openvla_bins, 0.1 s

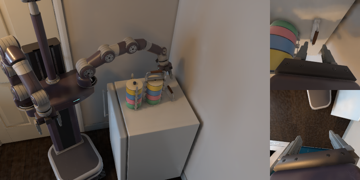R -446 196 1238, -4 72 70, 84 -35 41, 94. L 245 -85 1768, 26 86 44, 92 -35 14, 47. Base. Camera 1303, 4 -72 -70

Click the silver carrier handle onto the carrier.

128 128 128 128 128 128 255 131 140 129 130 131 132 127 128 128 128
